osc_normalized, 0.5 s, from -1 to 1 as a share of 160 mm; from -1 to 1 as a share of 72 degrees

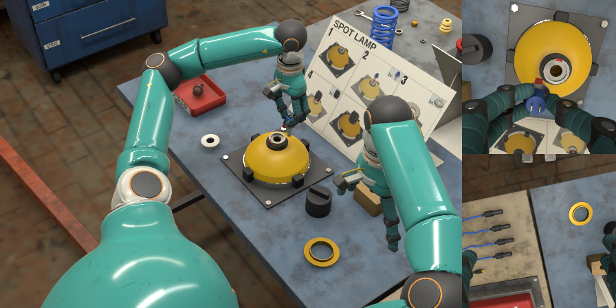R 439 -21 320, 0 0 -100, 0 100 0, 126, tips 0 -75 146, 12 74 147, -12 74 147. L 514 401 192, 1 -1 -100, -25 97 -1, 11, tips 0 14 145, 12 -13 146, -12 -16 147. Base. Camera -66 -562 1193, 28 65 -71, 90 -43 -3

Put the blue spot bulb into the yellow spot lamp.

[0.000, 0.000, 0.000, 0.000, 0.000, 0.000, -1.00, 0.000, 0.000, 0.000, 0.000, 0.000, 0.000, 0.000, 0.000, 0.000, -0.090, 0.136, -0.022, 0.000, 0.000, 0.000, 1.00, 0.000, 0.000, 0.000, 0.000, 0.000, 0.000, 0.000, 0.000, 0.000, 0.000, 0.000, 0.000]
